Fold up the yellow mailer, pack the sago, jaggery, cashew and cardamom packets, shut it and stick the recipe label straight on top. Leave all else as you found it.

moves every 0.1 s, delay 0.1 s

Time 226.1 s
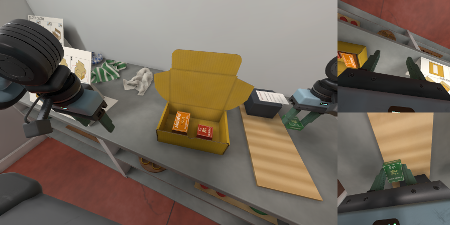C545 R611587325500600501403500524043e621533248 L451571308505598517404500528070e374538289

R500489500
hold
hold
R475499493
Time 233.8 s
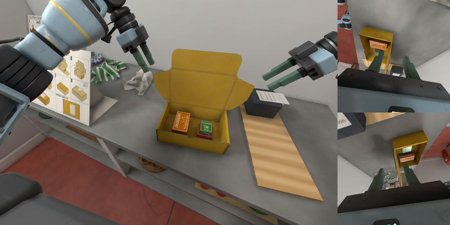C545 R577556339440579515476500403050e614531256 L483554363541591490524500597051e417534312

R484522504500500500497 L511526497500500500497
R484522504 L511524498
R484522504500500500497 L511524498500500500497
R485519504 L511522497
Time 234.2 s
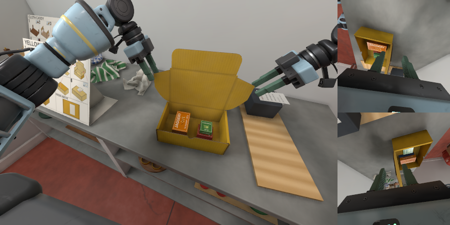C545 R572563340440579515476500403044e613534256 L487562362541591490524500597045e417540313

R490512502500500500497 L507514498500500500497
hold
R500500500500500500497 L500500500500500500497
hold
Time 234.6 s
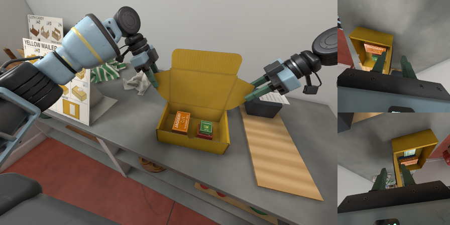C545 R567570341440579515476500403038e613537257 L491570361541591490524500597039e417543313

R500500500500500500497 L500500500500500500497
hold
R500500500500500500497 L500500500500500500497
R500500500 L500500500
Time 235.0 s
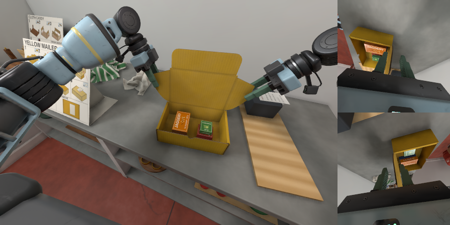C545 R567570341440579515476500403032e613537257 L491570361541591490524500597033e417543313

R500500500500500500497 L500500500500500500497
hold
R500500500500500500497 L500500500500500500497
hold
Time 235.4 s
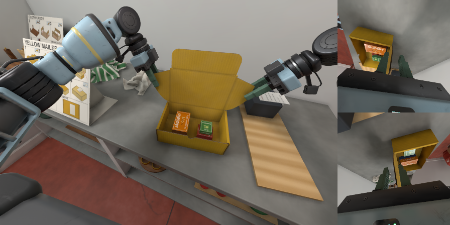C545 R567570341440579515476500403026e612537257 L491570361541591490524500597027e417543313

R500500500500500500497 L500500500500500500497
hold
R500500500500500500497 L500500500500500500497
hold
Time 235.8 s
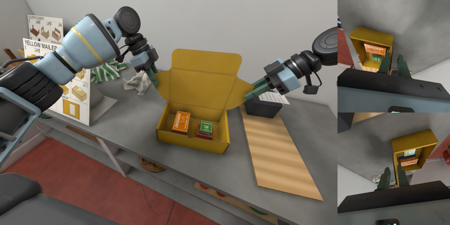C545 R567570341440579515476500403020e612537257 L491570361541591490524500597021e417543313

R500500500500500500497 L500500500500500500497
hold
R500500500500500500497 L500500500500500500497
hold
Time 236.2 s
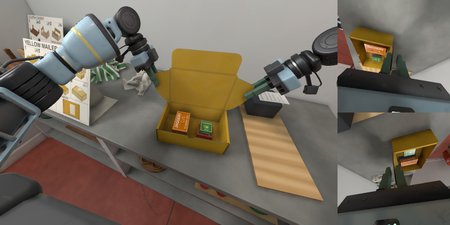C545 R567570341440579515476500403014e612537257 L491570361541591490524500597015e417543313

R500500500500500500497 L500500500500500500497
hold
R500500500500500500497 L500500500500500500497
hold
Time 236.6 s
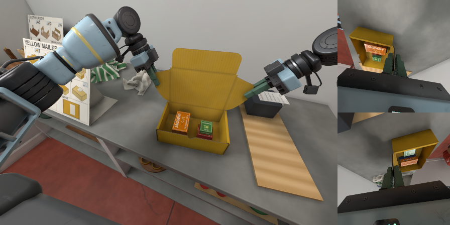C545 R567570341440579515476500403006e612537257 L491570361541591490524500597009e417543313

hold
R500500499500502500500 L500500499500498500500
R498500496500511500500 L500500495500489500500
R496501491500521500507e523494476 L500500491500478499500
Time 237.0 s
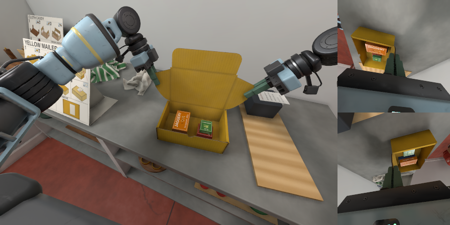C545 R567570341440579516475500403002e613537257 L491570361541591490523500597003e417543313

R494501489500526500500e524489471 L500499488501474499500
R493501488499527500500 L501499487500473499500
R492501490499527500500 L503499488500473499500
R491501490499527500500 L504500488500473499500
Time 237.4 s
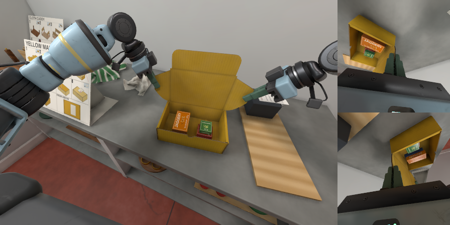C545 R565571338448579534447501415003e622534246 L490571358542591503493499600003e408545310

R491501491500526500500 L505500489501473499500
R490502492501526500500 L505500489501473499500
R489502493501527500500 L506500489501473499500
R489502494501526500500e492485507 L507500490502473499500e503494502
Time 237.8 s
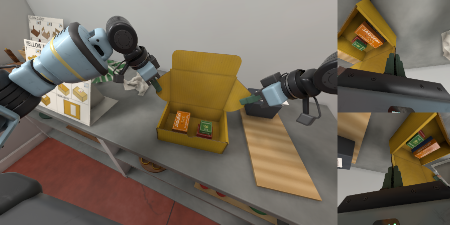C545 R561571334468578554415502448003e625528241 L492571352537590523450499587003e404545309

R489503495501526501500e488487512 L508500491502473498500
R488503496501527501500e485490517 L509500492502473498500
R488504497502527501500e480491522 L509500492503473498500
R488505497503526500500e478494524 L509501492504473497500
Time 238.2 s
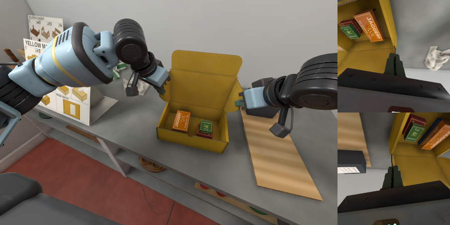C545 R557570331492576565401502485003e620522246 L495571348527589538420498560003e407543310

R489505497505526501500e476497525 L508502492504474496500
R490507496507525501500 L507503492506476496500
R493512493513516498500 L504508490514484495500
R495516489520507495500 L500513487521493494500
